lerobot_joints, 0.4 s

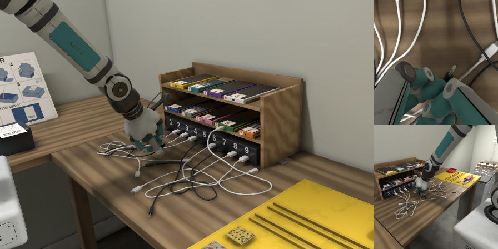R joints -12 11 130 13 9 139, 562 121 32, 48 14 -87, -64 -62 -46, 7, tips 0 -1 133, -21 7 90, 10 16 132, 13 4 115, 10 -7 115. Torso joints 535. Base. Camera 165 -793 459, 45 83 -34, 86 -50 -7
{"j1.pos": -12.4, "j2.pos": 10.8, "j3.pos": 130.1, "j4.pos": 13.3, "j5.pos": 9.5, "j6.pos": 139.3, "grip.pos": 4, "thumb_x.pos": 0.0, "thumb_y.pos": -1.2, "thumb_z.pos": 133.3, "index_x.pos": -21.0, "index_y.pos": 7.5, "index_z.pos": 89.9, "middle_x.pos": 10.5, "middle_y.pos": 15.5, "middle_z.pos": 132.1, "ring_x.pos": 13.4, "ring_y.pos": 3.6, "ring_z.pos": 114.5, "little_x.pos": 9.9, "little_y.pos": -7.4, "little_z.pos": 114.9, "t1.pos": 535.2, "forward.pos": 0.0, "left.pos": 0.0, "turn_left.pos": 0.0}

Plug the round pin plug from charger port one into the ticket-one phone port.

{"j1.pos": -12.2, "j2.pos": 9.3, "j3.pos": 133.9, "j4.pos": 22.0, "j5.pos": 2.7, "j6.pos": 135.9, "grip.pos": 4, "thumb_x.pos": 0.0, "thumb_y.pos": 6.2, "thumb_z.pos": 125.9, "index_x.pos": -19.7, "index_y.pos": 6.7, "index_z.pos": 92.6, "middle_x.pos": 8.7, "middle_y.pos": 12.4, "middle_z.pos": 130.3, "ring_x.pos": 12.4, "ring_y.pos": -2.6, "ring_z.pos": 109.8, "little_x.pos": 12.1, "little_y.pos": -1.9, "little_z.pos": 109.3, "t1.pos": 535.2, "forward.pos": 0.0, "left.pos": 0.0, "turn_left.pos": 0.0}
